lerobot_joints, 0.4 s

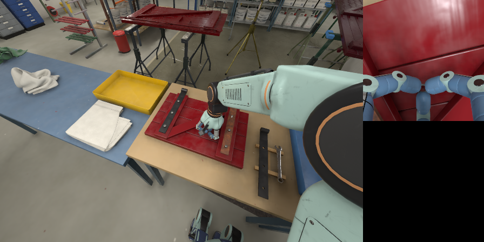R joints -35 22 101 -7 50 -12, 383 278 40, -1 0 -100, 62 78 -1, 8, tips 0 -12 132, 10 5 132, -11 6 132. Torso joints 224. Base. Camera 40 244 582, 52 27 -81, 46 -89 0
{"j1.pos": -35.0, "j2.pos": 22.1, "j3.pos": 101.2, "j4.pos": -7.0, "j5.pos": 49.7, "j6.pos": -12.4, "grip.pos": 5, "thumb_x.pos": 0.0, "thumb_y.pos": -12.1, "thumb_z.pos": 132.3, "index_x.pos": 9.6, "index_y.pos": 5.5, "index_z.pos": 131.7, "middle_x.pos": -10.6, "middle_y.pos": 5.9, "middle_z.pos": 132.4, "t1.pos": 224.2, "forward.pos": 0.0, "left.pos": 0.0, "turn_left.pos": 0.0}

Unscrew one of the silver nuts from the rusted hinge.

{"j1.pos": -34.8, "j2.pos": 23.4, "j3.pos": 102.2, "j4.pos": -7.2, "j5.pos": 47.2, "j6.pos": -12.4, "grip.pos": 0, "thumb_x.pos": 0.0, "thumb_y.pos": -6.1, "thumb_z.pos": 128.3, "index_x.pos": 1.5, "index_y.pos": 1.0, "index_z.pos": 125.7, "middle_x.pos": -1.6, "middle_y.pos": 0.4, "middle_z.pos": 125.0, "t1.pos": 224.2, "forward.pos": -0.1, "left.pos": 0.0, "turn_left.pos": 0.0}
